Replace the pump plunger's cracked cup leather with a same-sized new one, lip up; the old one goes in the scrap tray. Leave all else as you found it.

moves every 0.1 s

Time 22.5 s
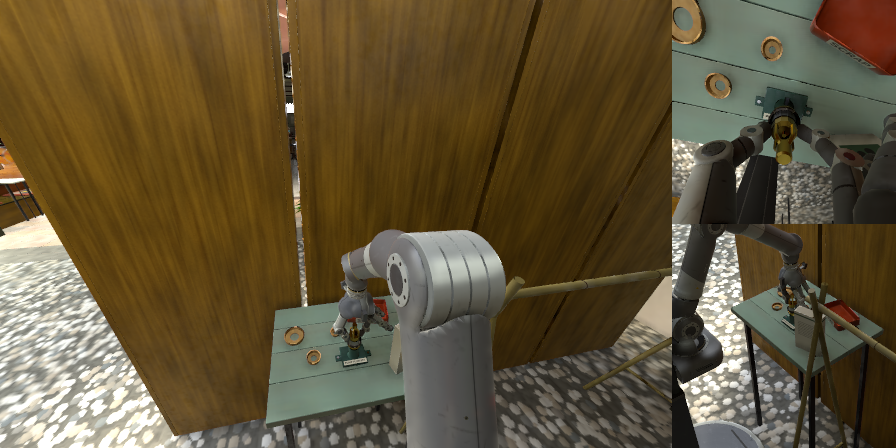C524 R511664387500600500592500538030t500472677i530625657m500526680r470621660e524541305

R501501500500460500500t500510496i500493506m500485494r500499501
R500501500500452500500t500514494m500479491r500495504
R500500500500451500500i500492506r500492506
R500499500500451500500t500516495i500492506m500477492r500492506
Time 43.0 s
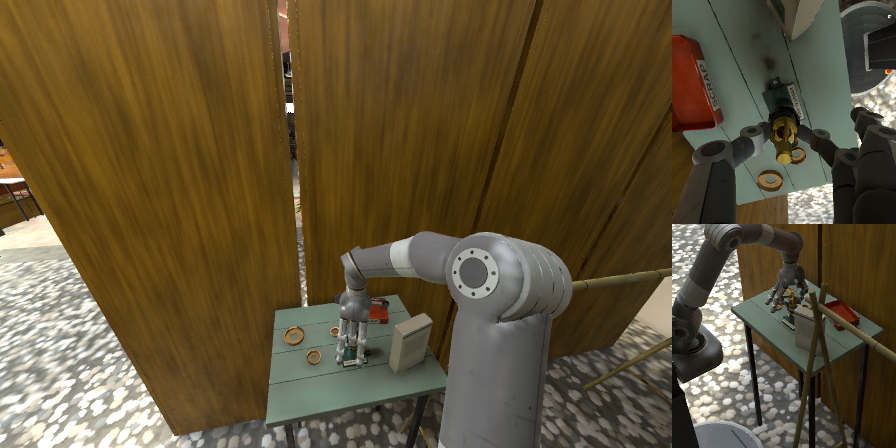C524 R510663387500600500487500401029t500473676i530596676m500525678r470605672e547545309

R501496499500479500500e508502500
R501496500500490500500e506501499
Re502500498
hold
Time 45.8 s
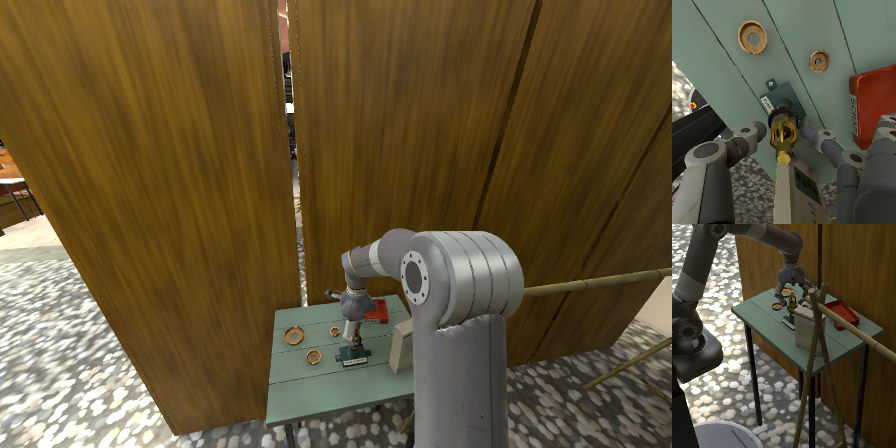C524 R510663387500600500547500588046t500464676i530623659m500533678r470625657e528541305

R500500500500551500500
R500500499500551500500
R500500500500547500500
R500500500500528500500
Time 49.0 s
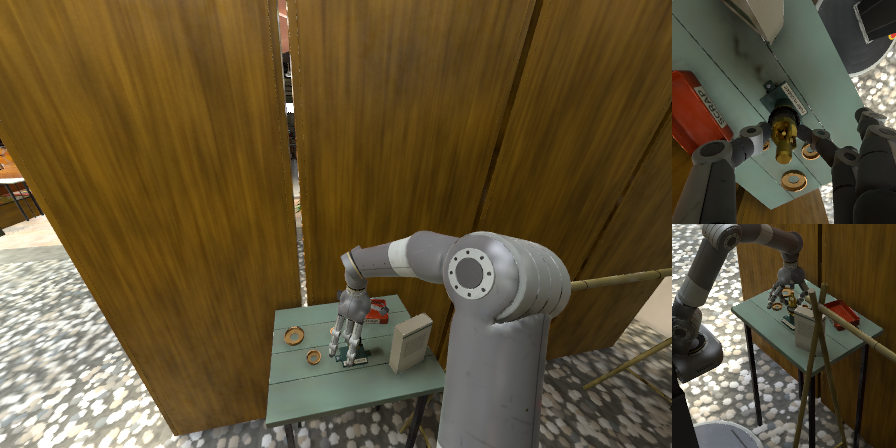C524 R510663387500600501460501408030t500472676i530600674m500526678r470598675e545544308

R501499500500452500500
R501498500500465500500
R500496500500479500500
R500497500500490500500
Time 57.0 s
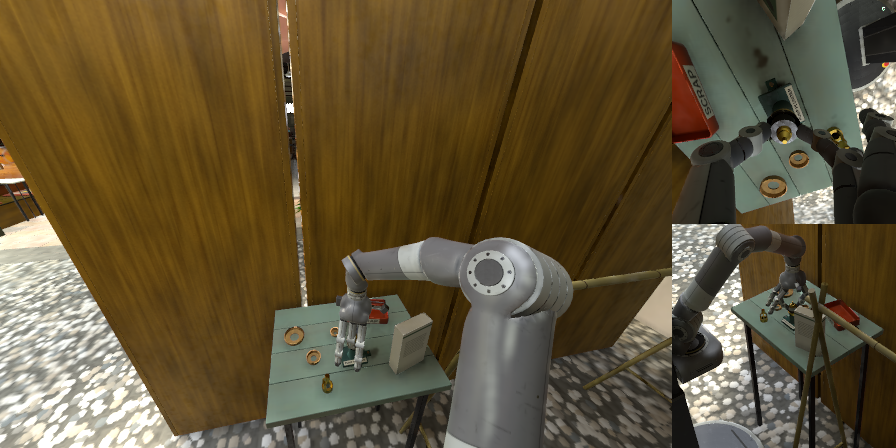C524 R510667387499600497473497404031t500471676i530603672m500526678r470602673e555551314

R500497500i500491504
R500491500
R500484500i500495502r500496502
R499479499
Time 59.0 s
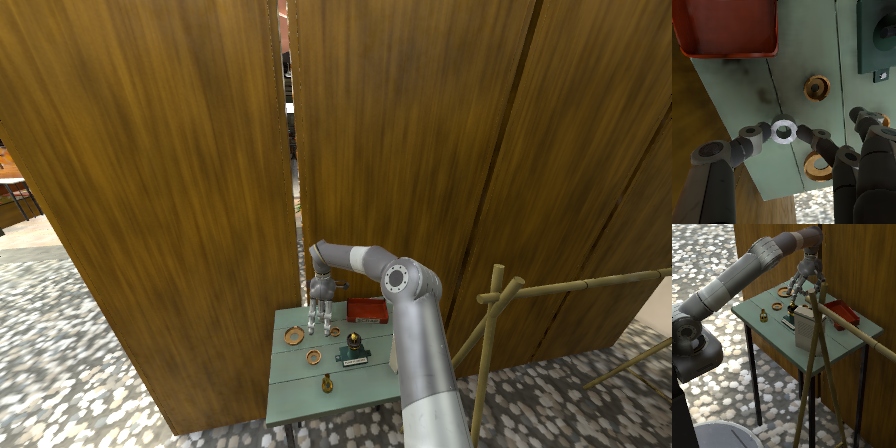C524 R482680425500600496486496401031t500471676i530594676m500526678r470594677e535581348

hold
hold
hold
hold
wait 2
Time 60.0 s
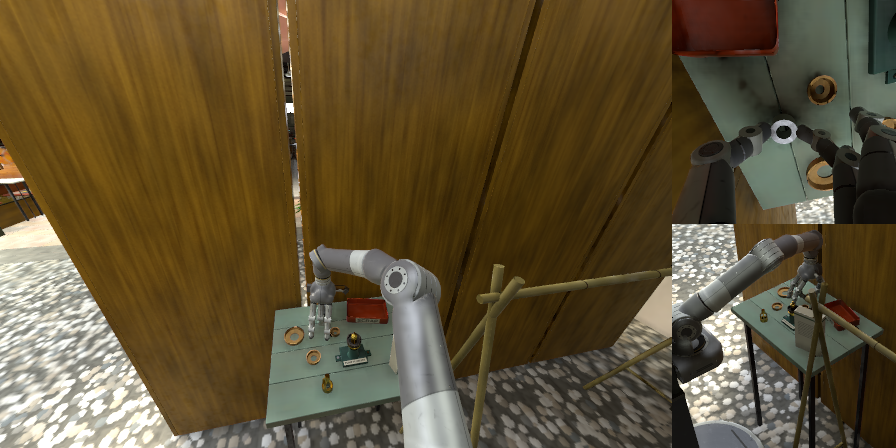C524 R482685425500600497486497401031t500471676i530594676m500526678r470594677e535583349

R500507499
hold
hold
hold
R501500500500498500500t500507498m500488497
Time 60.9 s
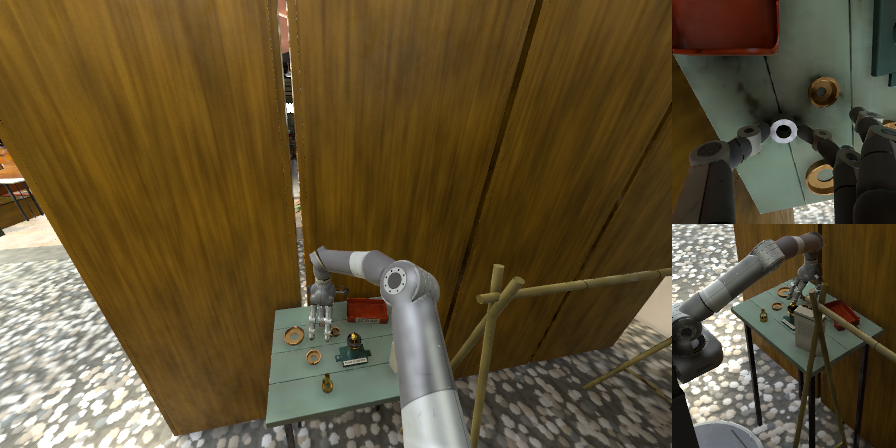C524 R482686425500600496487496401036t500469676i530594676m500528679r470594677e535584350

R502482497500502500500t500493500i500509496m500508500r500509496
R508476490500506500500t500485500i500519490m500516500r500517491
R514474481500511500500i500520489r500517490
R520477474500515500500i500516489r500514491
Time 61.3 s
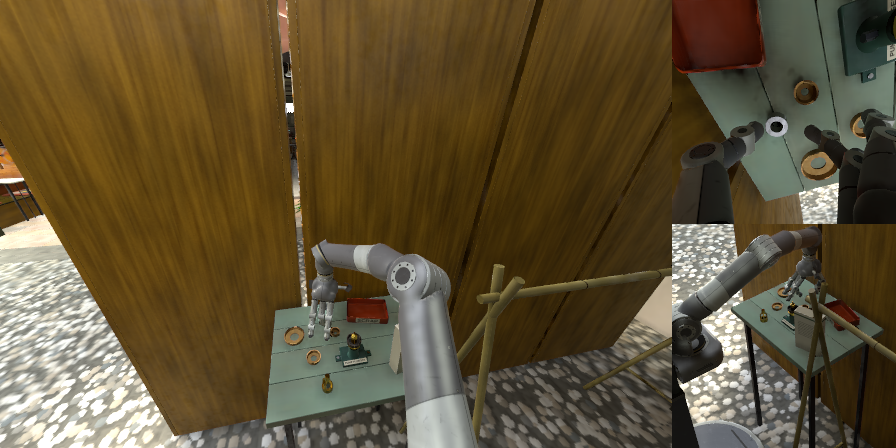C524 R486676420499600497477496403059t500458676i530610668m500541679r470608670e538576344

R523482470500517500500i500512490r500512491
R524485469500518500500i500509492r500512491e521471472
R524485468500518500500i500507494e519473471
R524485469499518500500i500504497r500505495
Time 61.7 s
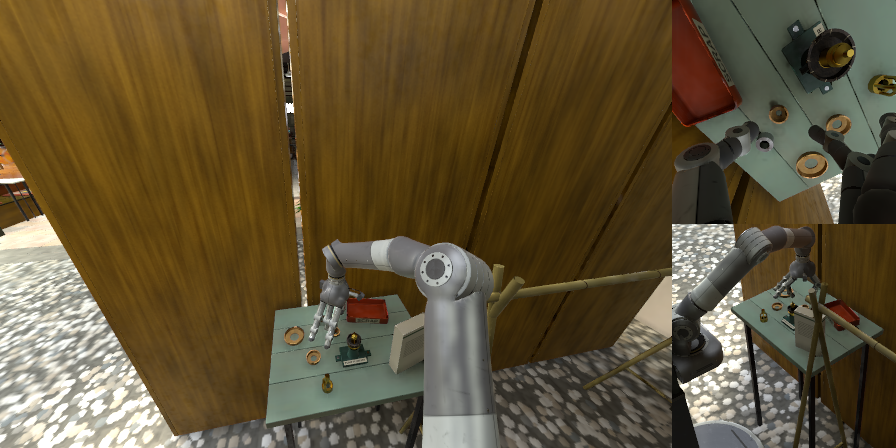C524 R496669406498600498451498413067t500454676i530622659m500544678r470622659e547562331

R523485469499518500500
R523486469499518500500r500504496
R523488470499518499500r500503497
R520499474499515499500r500503497
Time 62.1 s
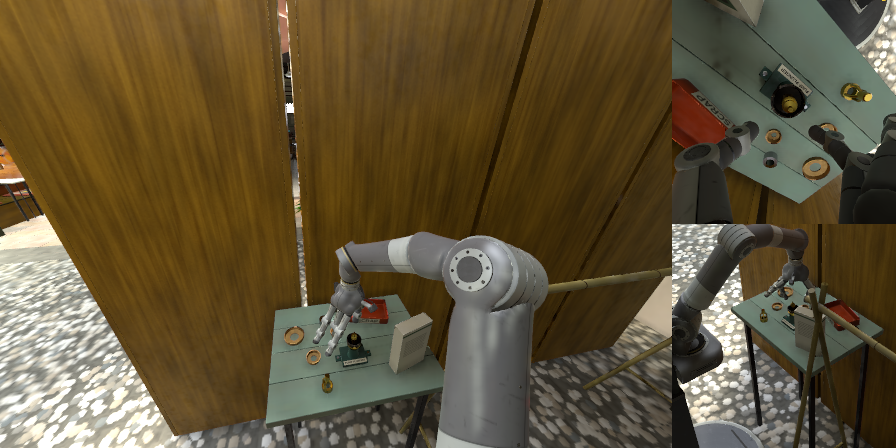C524 R506663392498600499429498430067t500454676i530624657m500544678r470621661e550550316

R515511480499511500500r500503497
R508517490499506500500r500503497
R503517498r500503497
R500511500r500506495
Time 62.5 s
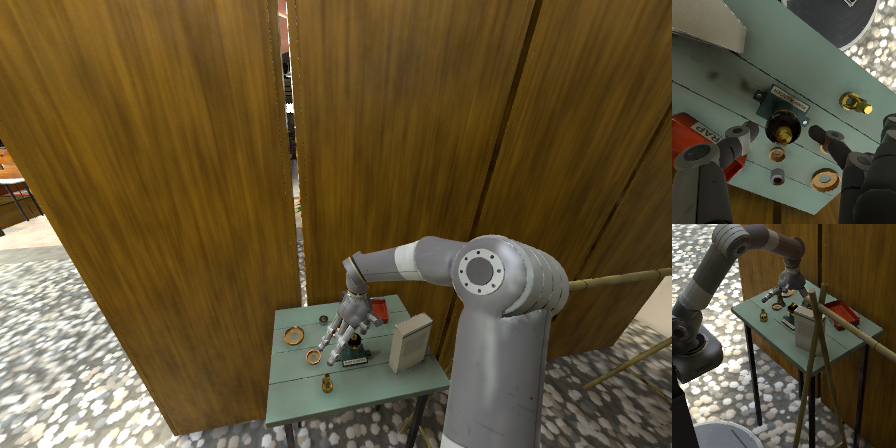C524 R510669387498600498421497438067t500454676i530624657m500544678r470618663e551549313

hold
hold
hold
hold
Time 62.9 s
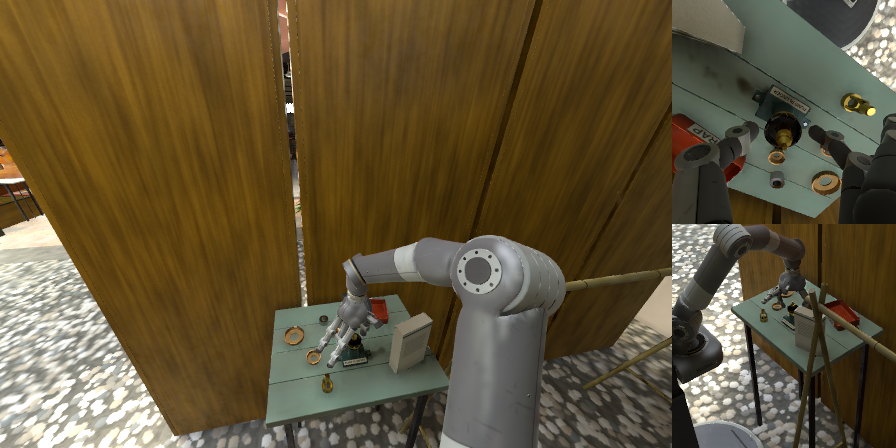C524 R510670387498600498422497438067t500454676i530624657m500544678r470624658e551549314

hold
R500500500
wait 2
R500500500501499500500t500508500m500491500
R500500500501498500500t500512500m500488500
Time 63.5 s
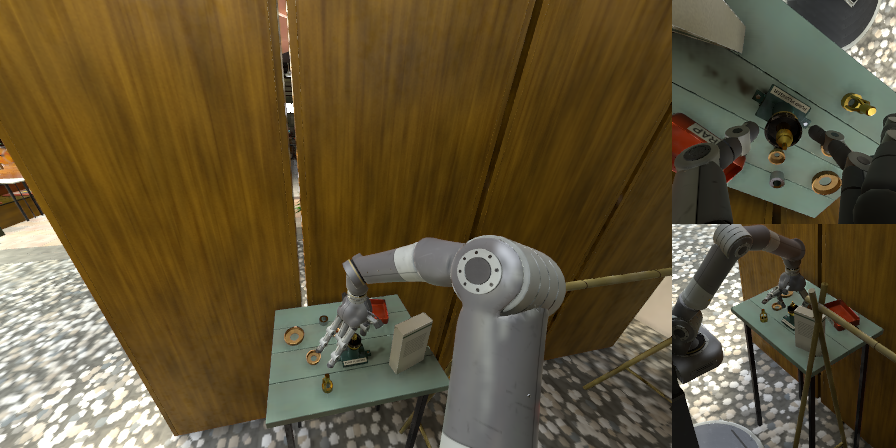C524 R510670387498600499422498437065t500454676i530624657m500543679r470624657e551549314

R501500500500500500500t500512500m500488500
R500500500500502501500t500512500m500487500
Rt500501500m500498499
Rt500503499i500498502m500493498r500499501
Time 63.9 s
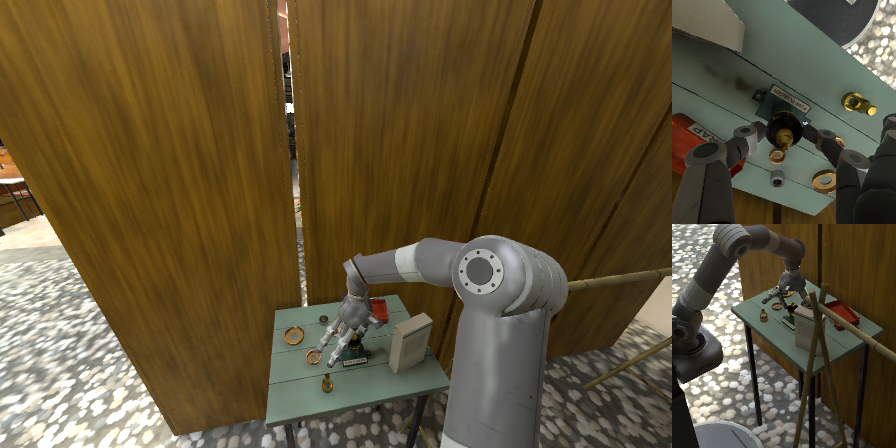C524 R510670387497600499421497438047t500464677i530624657m500534679r470624657e551549313

R500501500t500506498i500493506m500487496r500495504
Rt500510497m500484495r500491508
Ri500492506m500485496
R500498500t500510498i500492506m500484496r500492506
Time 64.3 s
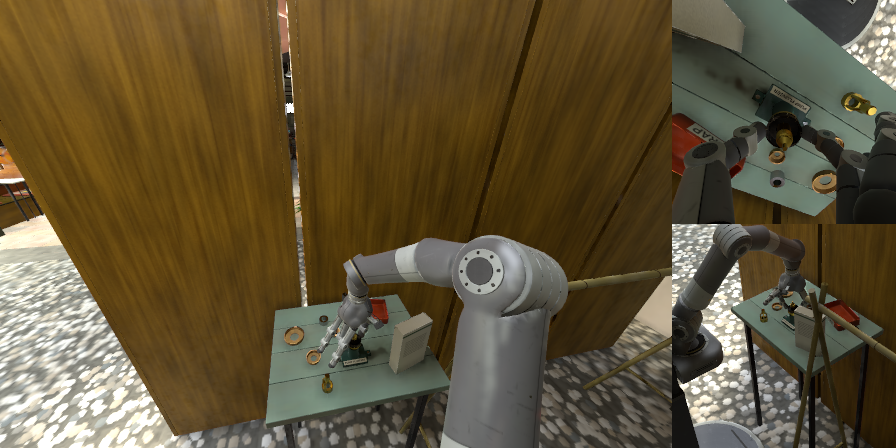C524 R510670387497600499422497438044t500465676i530618663m500532678r470617663e552549313

R500491500i500492506r500492506
R500484500i500492505r500492506
R500478500i500492505r500492505
R501476500i500492505r500496502
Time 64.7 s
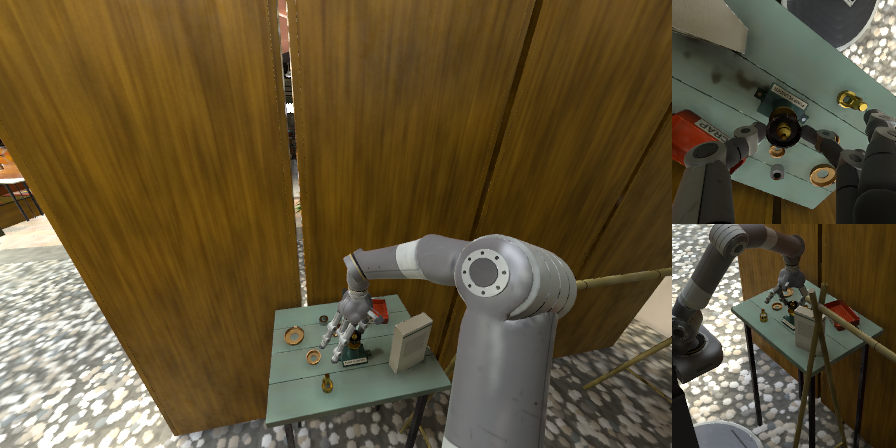C524 R510664387497600499422497438043t500465676i530608670m500532678r470608670e550547310

R501474501i500492505
R502475506500501499500i500492504r500497502
R506487520500503499500i500495502r500494503
R511501535499504500500
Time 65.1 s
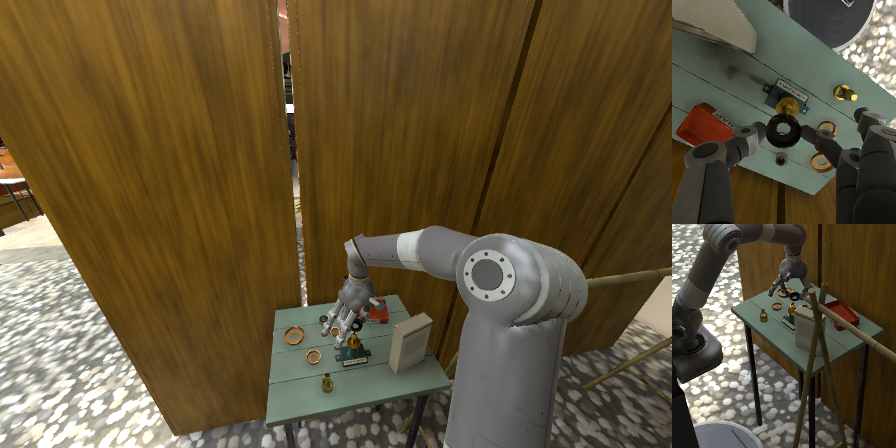C524 R512654391498600500420499440043t500465676i530598675m500531678r470604672e550545309

R514512544499505500500i500496502r500497501
R515516546501506499500r500496502
R514517545501505499500
R514517546501505499500r500495502e504531535
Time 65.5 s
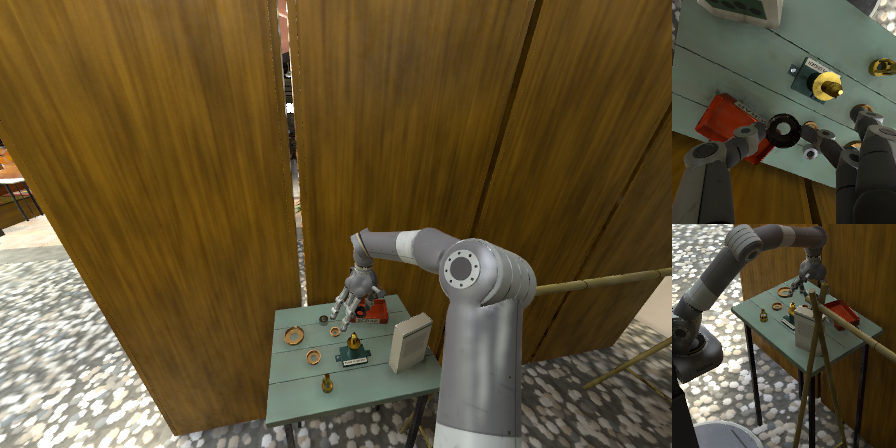C524 R518660411499600499416498446043t500465676i530595676m500531678r470598675e552557325

R515518547501506499500
R515518545502506499500
R512520540502505499500
R509521533501504500500
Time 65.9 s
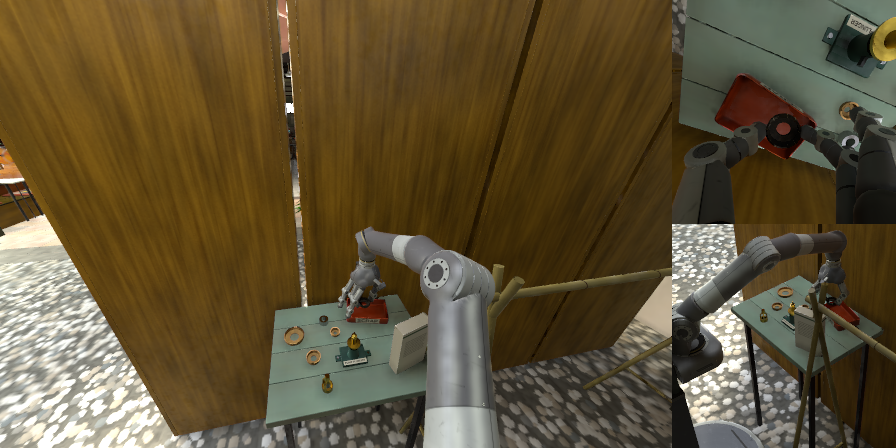C524 R525669430500600499411499454043t500465676i530595677m500531678r470595676e551572339

R506521520501502500500
R503517508
R500509501
hold
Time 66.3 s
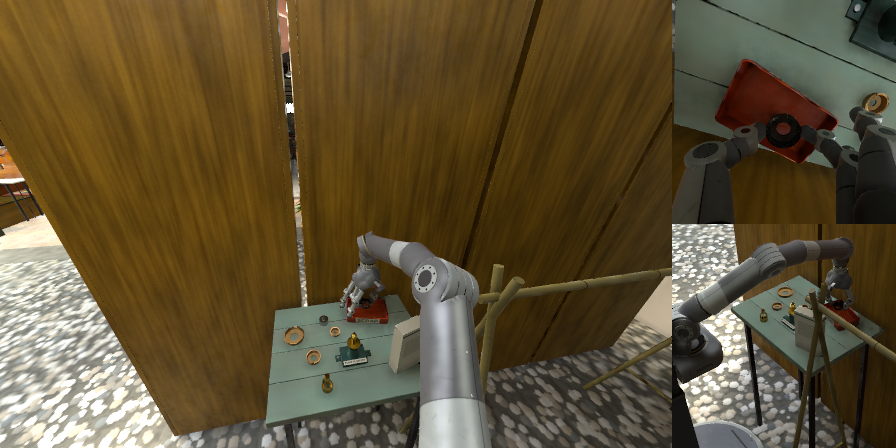C524 R526676435500600499411499455043t500465676i530594677m500531678r470595676e550579344

hold
R500499500501500500500
hold
hold
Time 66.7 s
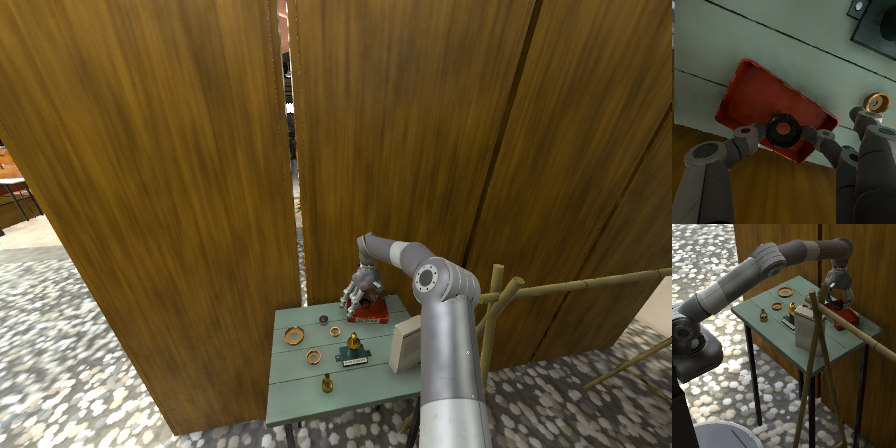C524 R526676436500600501411500455043t500465676i530594677m500531678r470595676e551578344

hold
R500506499500502500500
R500513498499504500500
R500519498499505500500
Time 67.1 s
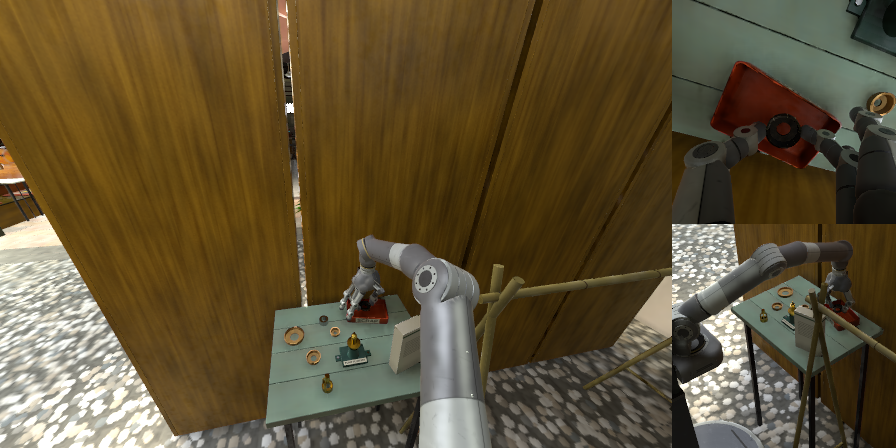C524 R526680435500600500409500459043t500465676i530594677m500531678r470595676e551579344

R500521499500504499500
R500519499
R500514500
R500507500
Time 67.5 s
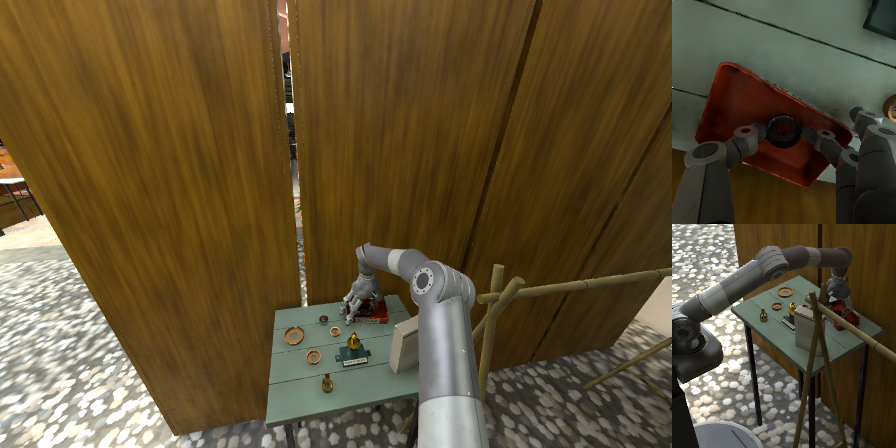C524 R526687435501600500408500461043t500465676i530594677m500531678r470595676e551582346

hold
hold
hold
R500500500500499500500t500507498m500489498
R500500500500498500500t500502499m500496499
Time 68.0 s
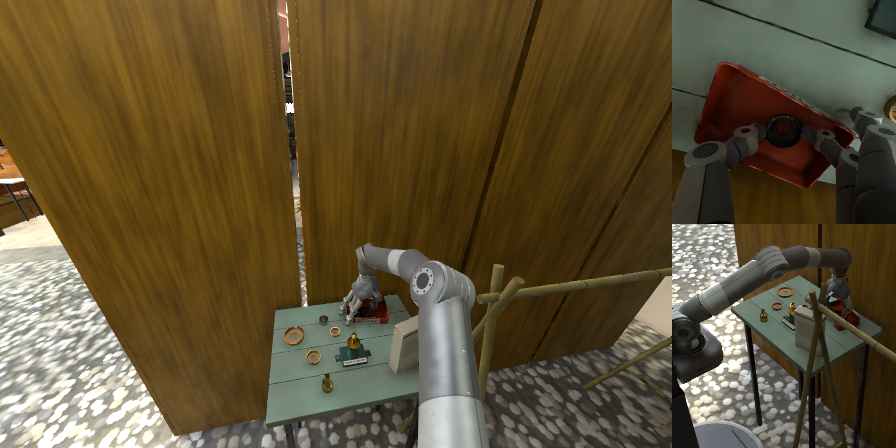C524 R526687435501600500408500461043t500465676i530594677m500531678r470595676e551582346

R500500500500500500500t500499500m500501500
R500498500t500498500m500502500
R500491500500501500500t500497500m500503500
R499482499t500496500m500504500
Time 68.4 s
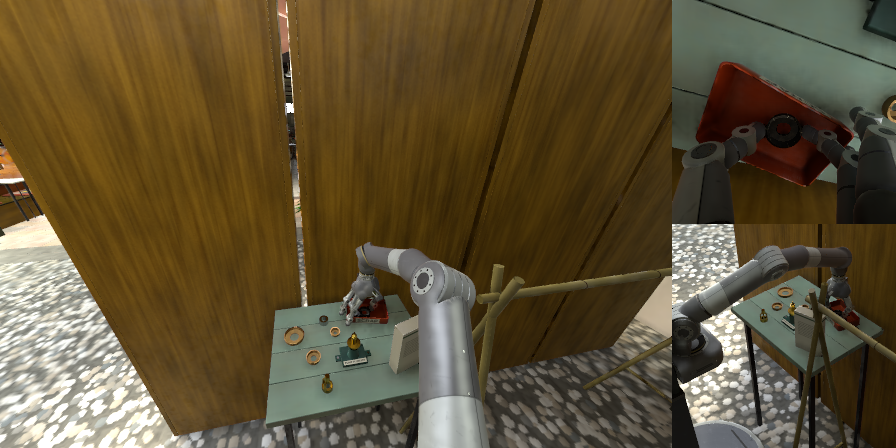C524 R526686435500600500408500461048t500462676i530594677m500534678r470595676e550582346

R493474493t500495500i500515492m500505500r500514492
R486472486500499501500t500497500i500520488r500517491e500481488
R476482476499498501500i500521487r500517490e500479486
R468494467499498500500i500516489r500515490e496478485
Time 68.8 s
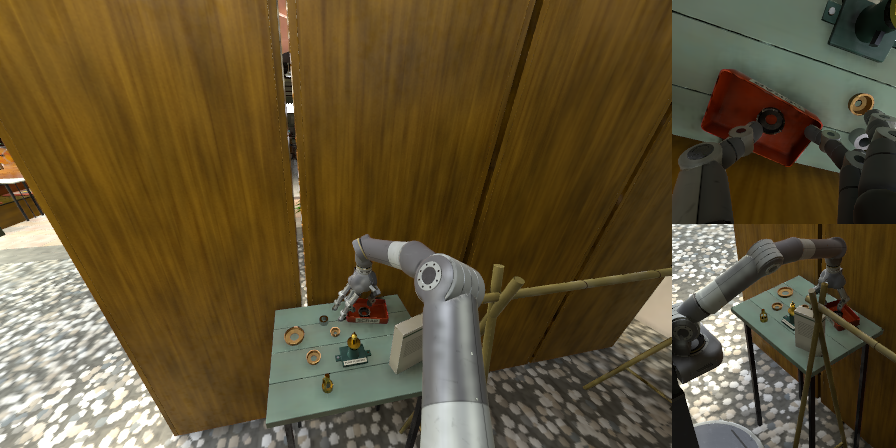C524 R520676429499600500408499460056t500459676i530612667m500539678r470610668e550574341

R463499464500498500500i500512491r500513490
R462499463500497501500i500507494r500511492
R464499464499497501500
R464500464499497501500i500502498
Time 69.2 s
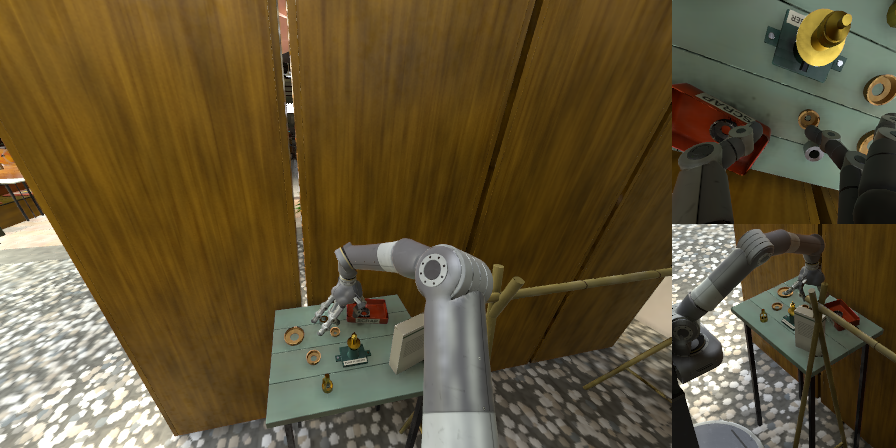C524 R503675413499600500410499456057t500459676i530622660m500539678r470624658e546564334

R463500464499497501500i500504496r500501499
R464499464499497500500
R465499464499498500500i500504496
R464500465499498501500i500504496
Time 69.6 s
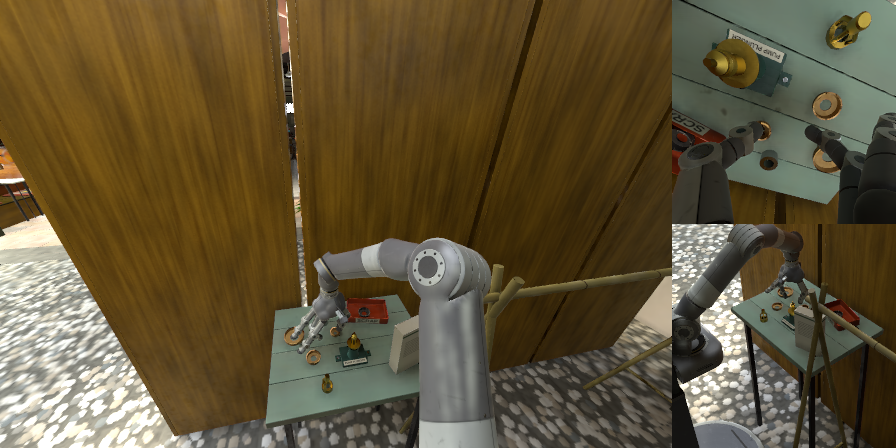C524 R487675396499600499412499453057t500459676i530622659m500539678r470625657e540558329

R468503468499497501500e491495496
R474508473i500503497
R484513484
R493515494
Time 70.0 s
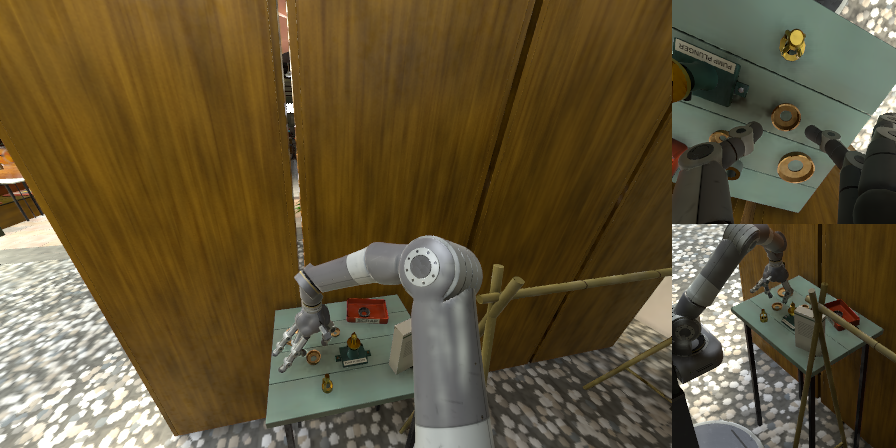C524 R475678385499600499413498451057t500459676i530621660m500539678r470625657e536556328

R499510499500499501500
hold
Ri500503497
hold
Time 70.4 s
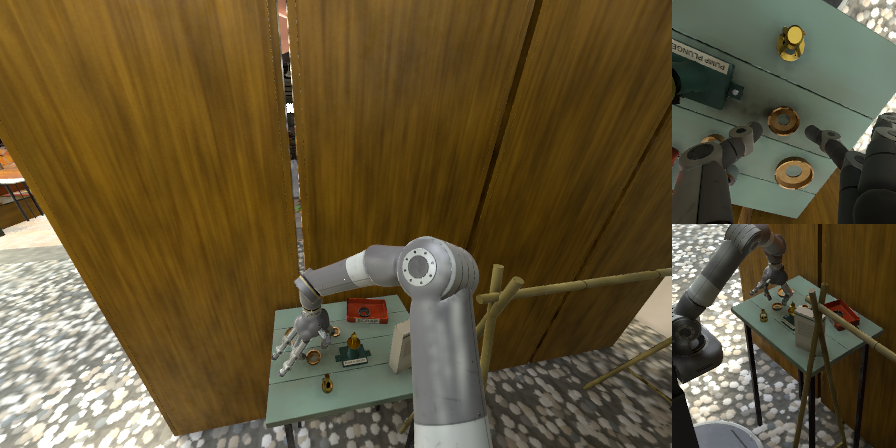C524 R475681385498600499414498450057t500459676i530621660m500539678r470625657e536557329

hold
R500500500i500503497
hold
hold
R500508500t500494500i500503497m500506500
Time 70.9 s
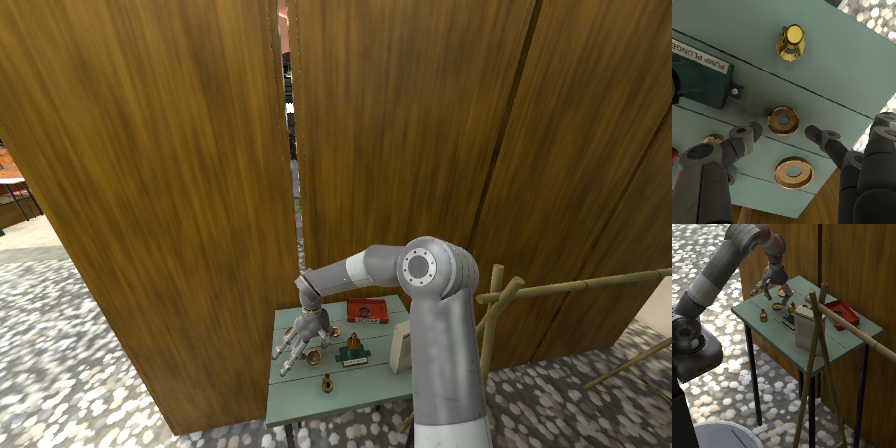C524 R475681385498600499414497450057t500459676i530619662m500539678r470625657e536557329

R499515501
R499517501i500503497
R500515500500501500500i500507494m500502500
R501509499
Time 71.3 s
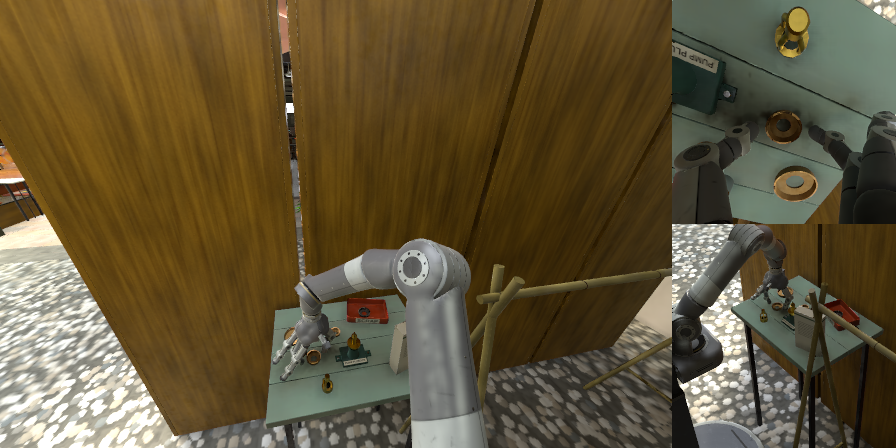C524 R475688385498600499413497450067t500454676i530618663m500544678r470625657e535561332

hold
hold
R500501500
hold
Rt500499501
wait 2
R500502499t500508500m500492500
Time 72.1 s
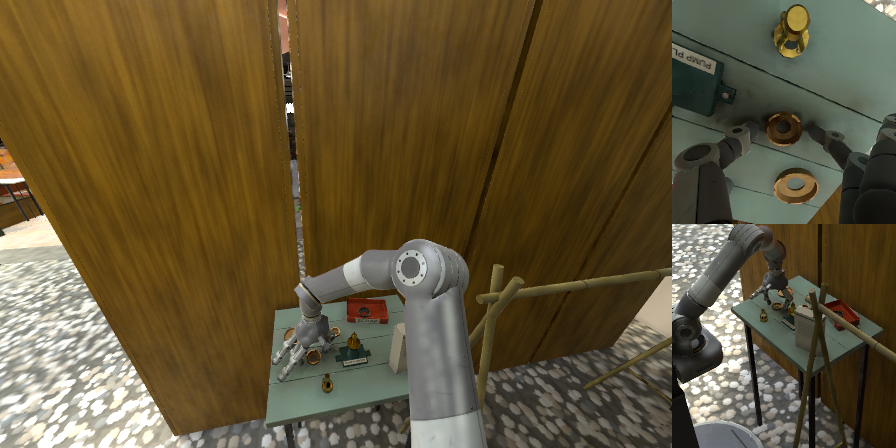C524 R474688385498600499413498451067t500453676i530625657m500544678r470625657e535560332

R501502499t500512500m500488500
Rt500512500m500488500
Rt500512500m500488500
Rt500513500m500488500
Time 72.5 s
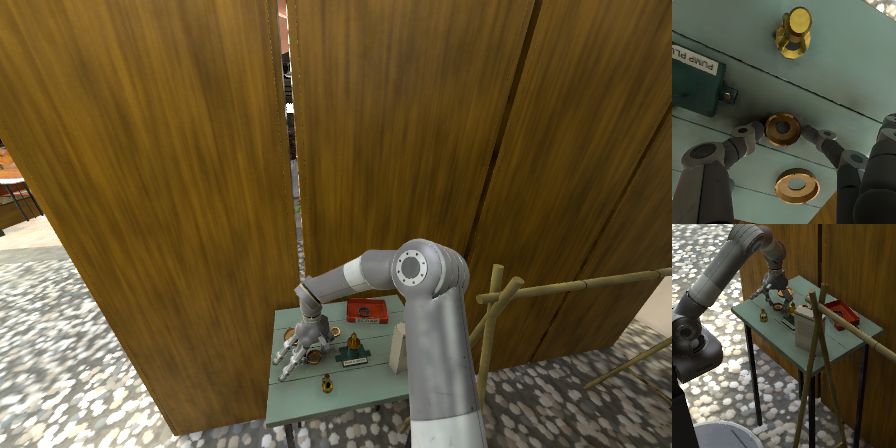C524 R475688385499600499413499451049t500461676i530625657m500533678r470625657e535560332

Rt500503499m500497499r500499501
Rt500506498i500497502m500492497r500495504
Rt500509497i500493506m500486495r500493506
Rt500510497i500492506r500493506
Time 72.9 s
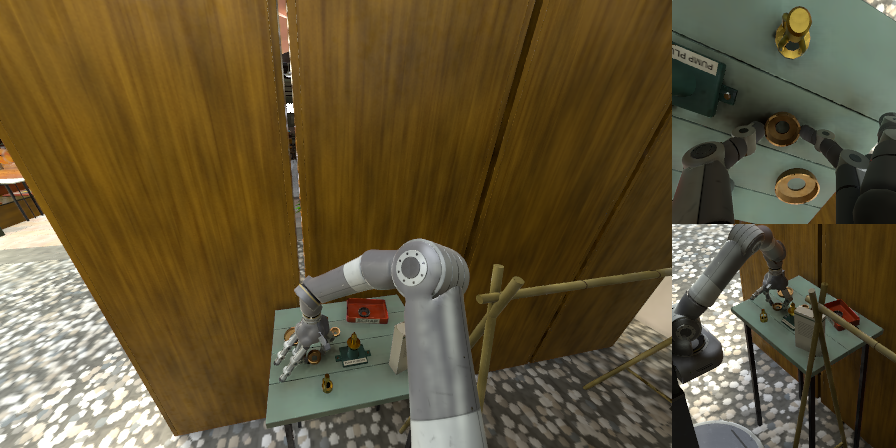C524 R475688385499600499413498451045t500462676i530620661m500531678r470620661e535560332

R499501499t500511497i500492506m500486496r500492506
R499493499t500511498i500492506r500492506
R499482499i500492505r500492506
R500468500i500492505r500492505
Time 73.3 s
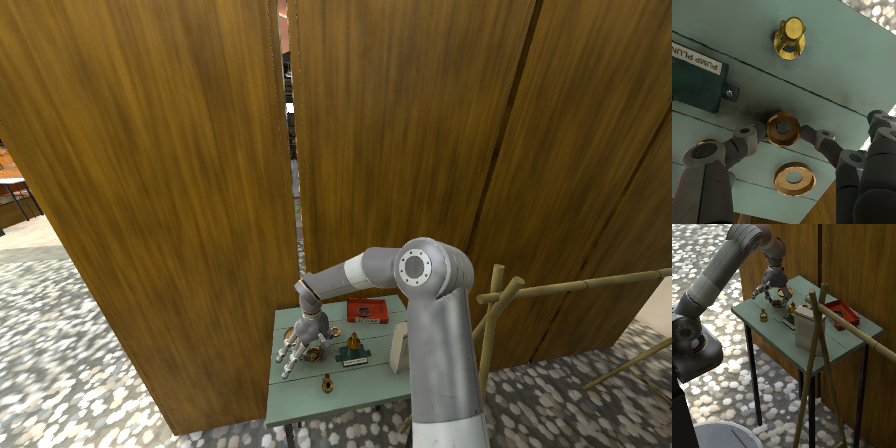C524 R474683384498600499413498450043t500464676i530610668m500531677r470611668e535559330

R502459500i500492505r500492505
R509456501499499500500i500492505m500486496r500492505
R519458502499498500500i500492505r500492504
R532466503500496500500i500492504r500494503e517486477
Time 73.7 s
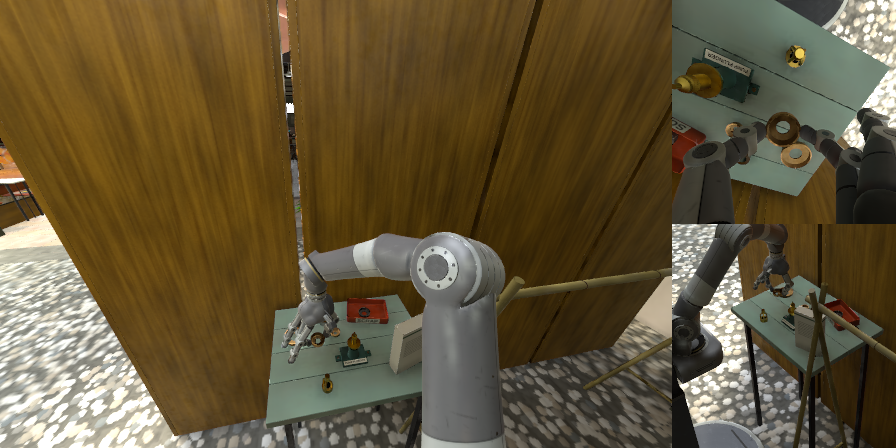C524 R481664385498600499414497448043t500464676i530601674m500531677r470601674e538551320

R543475503500495500500
R548479504499495500500i500496502r500496502
R548481504499495499500i500497501r500496502
R544485503500495499500
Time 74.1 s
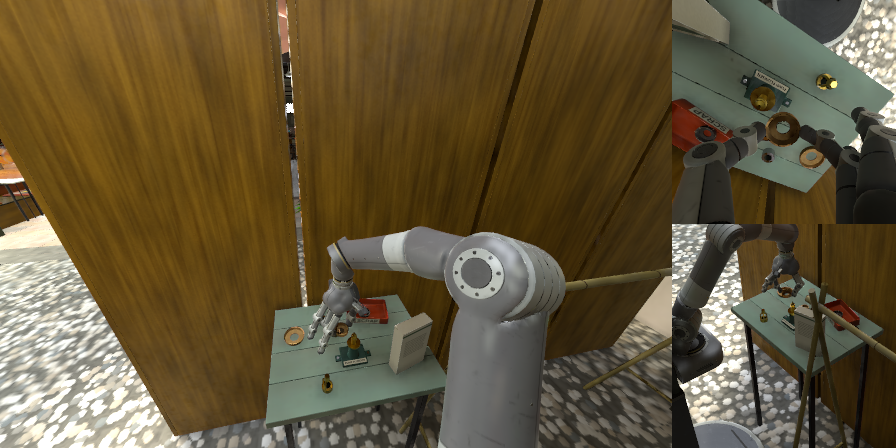C524 R501655386498600499419498441043t500464676i530596676m500531677r470596676e546546310

R538492502500495500500
R524503501
R511512501499499499500
R502510501
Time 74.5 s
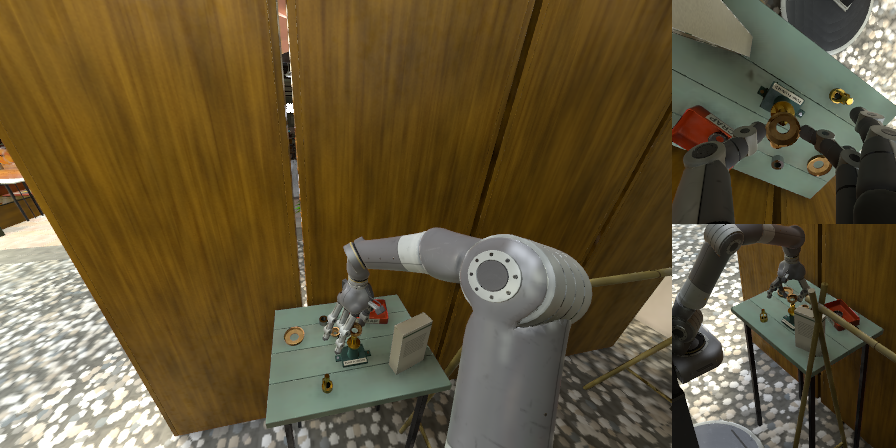C524 R511657387498600498422497438043t500464676i530595676m500531677r470596676e550545307

hold
R500500500
hold
R500501500
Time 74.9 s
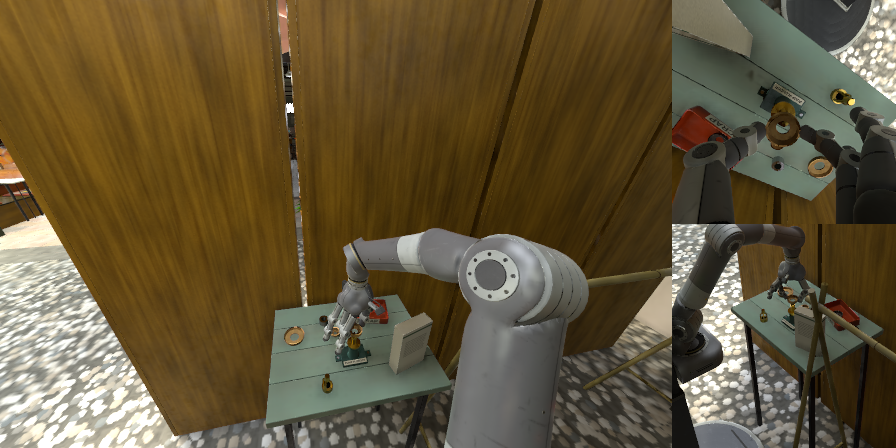C524 R510657387498600498421497438043t500464676i530595676m500531677r470596676e550545308

R499505499
R499510499501500500500
R499512500
R500512500
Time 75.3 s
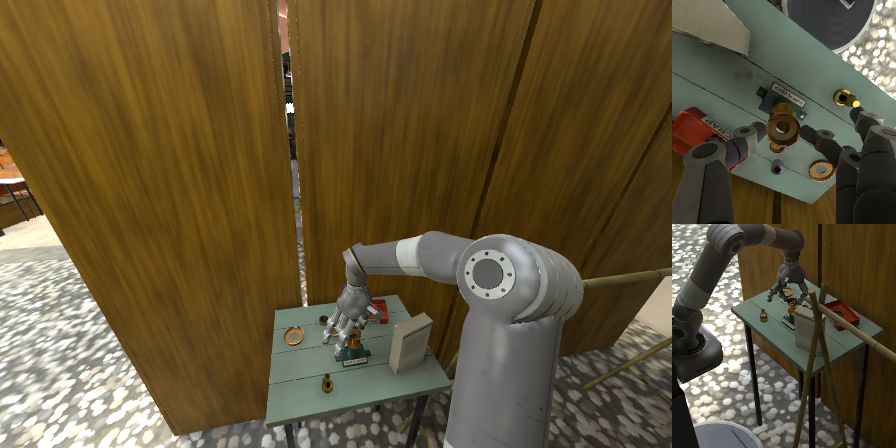C524 R510661387498600499421498438043t500464676i530595676m500531677r470596676e551546309

R500512499
R500512500
R501512500
R500511500
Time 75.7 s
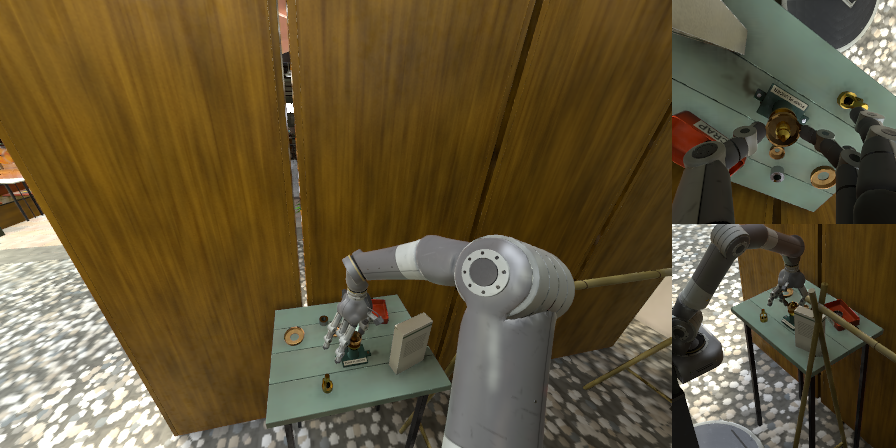C524 R510667387498600499421498438043t500464676i530595676m500531677r470596676e551548312

R500511500
R500510500
R500506500
hold
